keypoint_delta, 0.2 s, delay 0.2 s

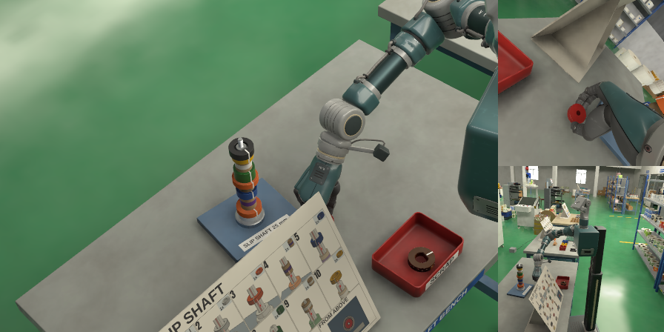R 44 1361 1106, 0 100 -1, -58 0 -82, 33, tips 14 22 124, 24 72 126, 6 70 125, -10 41 57, -21 41 52. Base. Camera 1396, -6 73 68, 100 8 0

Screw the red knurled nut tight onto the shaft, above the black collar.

R490445502486500492513501511t503523494i498486497m499491497r500502498l500500499 B500500500
